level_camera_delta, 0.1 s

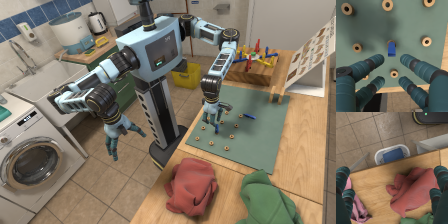R -257 518 417, 0 100 0, 72 0 69, 112, tips 19 -66 131, 19 66 131, -19 66 131, -19 -66 131. L 90 679 621, 0 100 -1, -60 0 -80, 21, tips 19 19 131, 19 -18 131, -19 -18 131, -19 18 131. Base. Camera 776, -13 68 72, 98 19 0

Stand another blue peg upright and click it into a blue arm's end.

R500500500i500500500m500500500 L501502500500499500499t500500500i500500500m500500500r500500500 B500500500
